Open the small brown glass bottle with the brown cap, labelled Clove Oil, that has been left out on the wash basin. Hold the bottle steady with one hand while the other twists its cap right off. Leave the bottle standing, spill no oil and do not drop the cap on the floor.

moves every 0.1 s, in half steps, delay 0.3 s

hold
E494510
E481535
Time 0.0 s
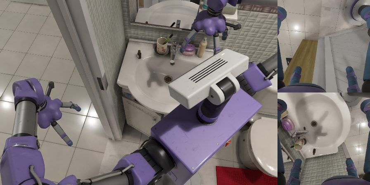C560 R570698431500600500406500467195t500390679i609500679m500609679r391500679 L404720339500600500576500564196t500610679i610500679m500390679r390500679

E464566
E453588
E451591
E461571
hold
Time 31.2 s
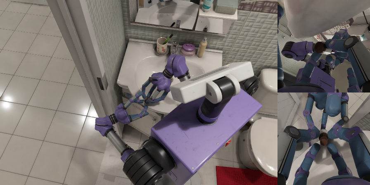C560 R506783404446576464509548587033t500473679i526500679m500526679r474500679 L498794399590490542459512590020t500519678i615500677m500479678r385500677

Rt500506499i496500500m500495500r505500500
hold
R499500502t500506500i495500500m500495500r505500500
Rt500504500i495500500m500494500r505500500
Rt500504500i495500500m500495500r505500500
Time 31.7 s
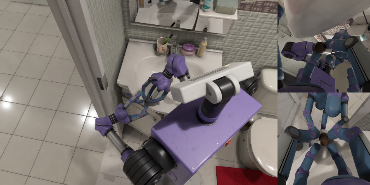C560 R506783404446576464509548587028t500476679i525500679m500524679r476500679 L498794399590490542459512590020t500519678i615500677m499479678r385500677

Rt500505500i495500500m500494500r505500500
Rt500505500i495500500m500494500r506500500
Rt500499500i495500500m500499499r506500500
Rt500502499i497500499m500496498r503500499 Lm500531479
Rt500506496i493500495m500491494r507500495
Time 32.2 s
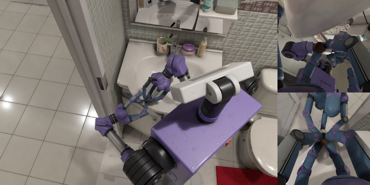C560 R506783404446576464509548587015t500483679i518500679m500518680r483500679 L498794399590490542459512590020t500519678i615500677m499479678r385500677

Rt500509495i490500493m500488493r510500493
Rt500508496m500489494
R500500500i491500495r509500495
Rm501490495
hold
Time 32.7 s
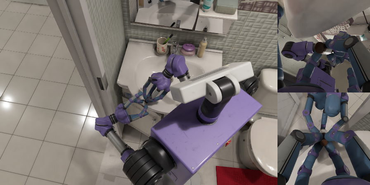C560 R506783404446576464509548587013t500484679i516500679m500516679r485500679 L498794399590490542459512590020t500519678i615500677m499479678r385500677

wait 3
R500500500502498501500
R500500500507490505500 Lt500481489m501532479
R500498500515478511500
R500498500525464517500
R500498500536452524500
R500500500544438529500t500508496i490501495m501488494r511499494
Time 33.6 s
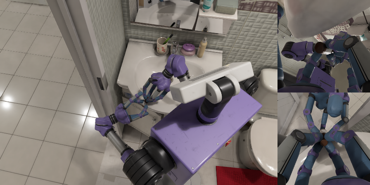C560 R506783404446576464504545589012t500484679i516500678m500516679r485500679 L498794399590490542459512590020t500519678i615500677m500480678r385500677

R500500500549430534500t500509495i488501494m501486493r512499493
R499498502552426535500i487500493r513500493
R502498501552426535500
R500498500552426535500t500509495m502486492
R500498500552426535500
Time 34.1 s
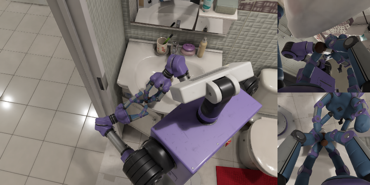C560 R506783404446576464449505586012t500484679i516500679m500516679r485500678 L498794399590490542459512590020t500519679i615500677m500480678r385500677

R500498500552426535500
R500498500552426535500
R500498500552426535500
R500498500552426535500
R500498500551426534500t500508496m502485492r514498492
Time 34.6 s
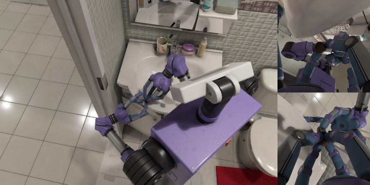C560 R506783404446576464416452524012t500485678i516500678m500516679r485501679 L498794399590490542459512590020t500519679i615500677m500480678r385500677

R500498500550426536500
R499500502552426537500
R502500501552426535500
R500498500552426535500i489501494
R500498500552426537500
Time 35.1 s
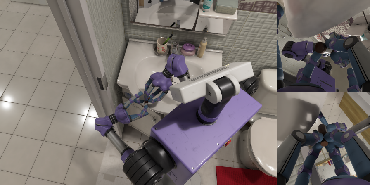C560 R506783404446576464447436444012t500485678i515500678m500516679r484500679 L498794399590490542459512590020t500519679i615500677m500480678r385500677

R500498500552426537500
R500498500552426535500
R500498500552428535500
R500498500552428537500
R500498500552426537500
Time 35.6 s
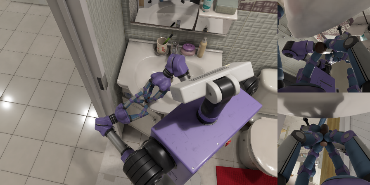C560 R506783404447576463519469407011t500485678i515500678m500516679r484500679 L498794399590490542459512590020t500519679i615500677m500480678r385500677

R500498500552426535500
R500498500552426535500i490501495r515499491
R500498500552426537500
R500498500552426537500
R500498500552426535500
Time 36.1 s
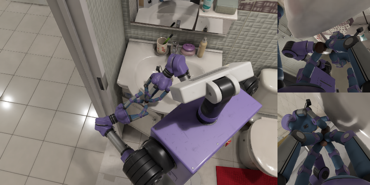C560 R506782405447576464576525441011t500485678i515500678m500516679r484500679 L498794399590490542459512590020t500519679i615500677m500480678r385500677

R500498500546436530500
R500498500537446526500
R502498501523466516500
R502496501
R504494502
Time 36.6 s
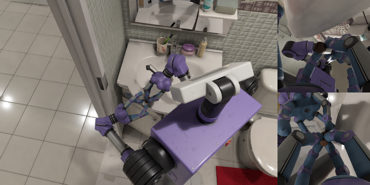C560 R506782405446576464578561514011t500484679i516499678m500516679r485500679 L498794399590490542459512590020t500519679i615500677m500480678r385500677

R503494503
R501496503
hold
hold
R509486510498504499500
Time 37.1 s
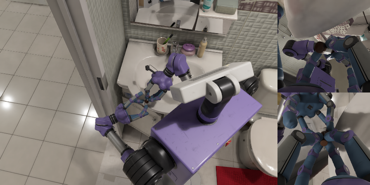C560 R507781405446576464572564526011t500484679i516499678m500515679r485500678 L498794399590490542459512590020t500519679i615500677m500480678r385500677

R513472521497508497500
R506474531496516494500
R492484534492526492500i489502494m501486492r514497492
R487492536489532491500
R484494537489534489500
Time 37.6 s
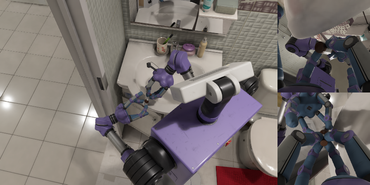C560 R508777408446577465575563522011t500484679i516499678m500515679r485500678 L498794399590490542459512590020t500519679i615500677m500480678r385500677

R484498539489536489500
R484498539489536489500
R486500538489536491500
R484500537489536491500
R484500537489536491500
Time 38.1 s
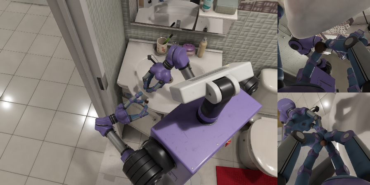C560 R505776418444579474583556492011t500484679i516499678m500515679r485500678 L498794399590490542459512590020t500519679i615500677m500480678r385500677

R484500537490534492500
R485502535490534492500
R485502535489536491500
R485502535489536491500
R485502535490536492500
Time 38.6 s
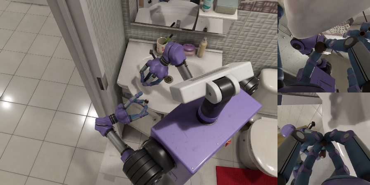C560 R501776428444581483580547463011t500484679i516499678m500515679r485500678 L498794399590490542459512590020t500519679i615500677m500480678r385500677

R485502535490536492500 Lt500480488m501531479
R485502535489536491500
R487502536489536491500
R486504533490534492500
R486504533490534492500
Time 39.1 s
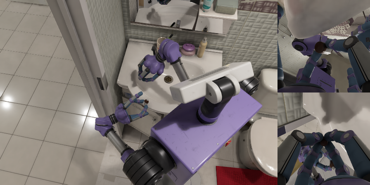C560 R497777439447585492564534431011t500484679i516499678m500515679r485500678 L498794399590490542459512590020t500519679i615500677m501480678r385500677

R485502535490536492500 Lm499531479
R485502535490536492500
R484502532490536492500
R486504533489536491500
R484504532489536491500
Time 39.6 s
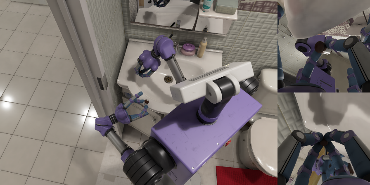C560 R493778448453588500540521411011t500484679i516499678m500515679r485500678 L498794399590490542459512590020t500519679i615500677m501480678r385500677

R485504531490536492500
R486504529492536492500
R485504531492536492500 Lm498531480
R483504530490536492500
R484504528491536490500
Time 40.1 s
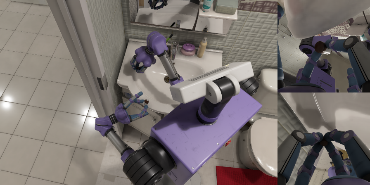C560 R489779457461592504509509401011t500484679i516499678m500515679r485500678 L498794399590490542459512590020t500519679i615500677m501480678r385500677

R485504526491536490500
R483504525492536492500
R483506525492536492500
R482506523493536491500
R483506521493536491500
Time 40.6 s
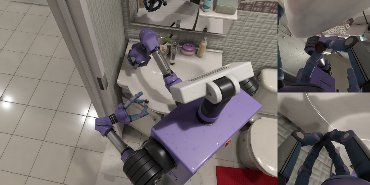C560 R485780465471596507476500403011t500484679i516499678m500515679r485500678 L498794399590490542459512590020t500519679i615500677m500480678r385500677

R481508518493536491500
R482510516493536491500
R480512516493536491500i489503494r514496492
R481512514496536490500
R481514514496536490500
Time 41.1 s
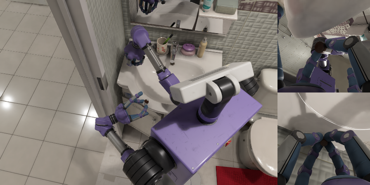C560 R481783471483598508445497417011t500484679i516499678m500515679r485500678 L498794399590490542459512590020t500519679i615500677m500480678r385500677

R483520510495534491500
R487534510497526492500
R491546505498518495500
R497544503
R499532502
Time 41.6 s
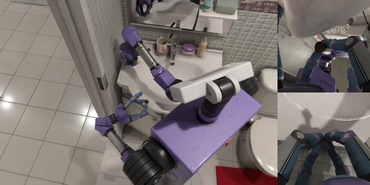C560 R476787474494600506421499439011t500484679i516500678m500515679r485499678 L498794399590490542459512590020t500519679i615500677m500480678r385500677

R500516500
hold
hold
R500500500
hold
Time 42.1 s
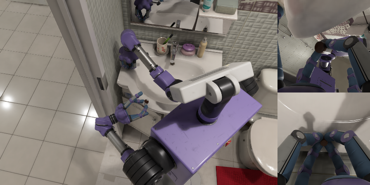C560 R475796475496600506418500443011t500484679i516500678m500515679r485499678 L498794399590490542459512590020t500519679i615500677m500480678r385500677

R500504500
R500508500
R500512500
R500510500
R500500500
Ri490502495r514498492
